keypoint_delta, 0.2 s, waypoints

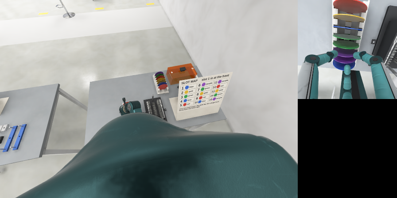R -158 780 250, 0 100 2, 98 1 -21, 44, tips 0 -37 153, 23 13 153, -23 13 153. Base. Camera 1720, 0 89 46, 100 0 0

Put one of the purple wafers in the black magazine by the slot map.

R496505480519500499481500496t500513499i494497499m506497499
